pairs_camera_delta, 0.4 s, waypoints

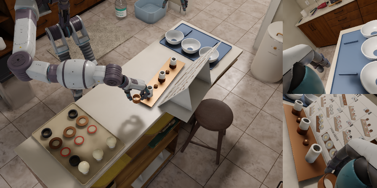R -27 15 1474, -1 63 78, 98 -16 15, 38, tips 21 28 153, 34 85 155, 9 87 154. L 224 -596 1865, 0 63 77, -99 -10 9, 119, tips 22 14 152, 34 -130 153, 9 -130 155. Camera 1267, 0 -63 -78

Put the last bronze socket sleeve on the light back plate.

R: position x=+75 y=-83 z=+37 rotation rx=+0.0 ry=+5.2 rz=+5.6 grip=-15 thumb thumb_x=+1 thumb_y=+11 thumb_z=-2 index index_x=+0 index_y=-6 index_z=-1 middle middle_x=+0 middle_y=-6 middle_z=-2 | L: position x=+0 y=+0 z=+0 thumb thumb_x=+0 thumb_y=+0 thumb_z=+0 index index_x=-1 index_y=+1 index_z=+0 middle middle_x=+0 middle_y=+0 middle_z=+0
